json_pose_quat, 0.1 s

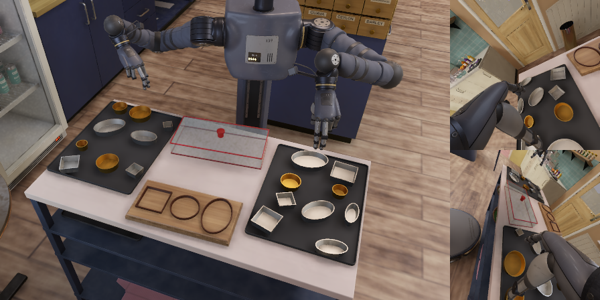R 168 -485 154, 0 0 -100, 74 67 0, 96, tips 15 -12 123, 24 105 124, 6 106 125, -10 40 66, -21 39 60. L 570 152 234, 0 0 -100, -100 0 0, 96, tips 15 12 123, 24 -105 124, 6 -106 125, -10 -40 66, -22 -39 60. Base. Camera 1535 -130 1039, -74 0 -68, -2 100 2
{"right": {"position": [0.168, -0.485, 0.154], "rotation": [0.001, 0.407, 0.914, -0.001], "gripper": 0.096, "thumb": [0.015, -0.012, 0.123], "index": [0.024, 0.105, 0.124], "middle": [0.006, 0.106, 0.125], "ring": [-0.010, 0.040, 0.066], "little": [-0.021, 0.039, 0.060]}, "left": {"position": [0.570, 0.152, 0.234], "rotation": [0.001, -0.708, 0.707, 0.000], "gripper": 0.096, "thumb": [0.015, 0.012, 0.123], "index": [0.024, -0.105, 0.124], "middle": [0.006, -0.106, 0.125], "ring": [-0.010, -0.040, 0.066], "little": [-0.022, -0.039, 0.060]}, "base": [0.000, 0.000, 0.000]}

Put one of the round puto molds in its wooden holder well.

{"right": {"position": [0.123, -0.486, 0.137], "rotation": [-0.001, 0.407, 0.914, -0.001], "index": [0.023, 0.106, 0.124]}, "left": {"position": [0.547, 0.158, 0.196], "rotation": [0.000, -0.707, 0.707, 0.000], "index": [0.023, -0.106, 0.124], "middle": [0.005, -0.106, 0.125], "little": [-0.021, -0.039, 0.060]}}
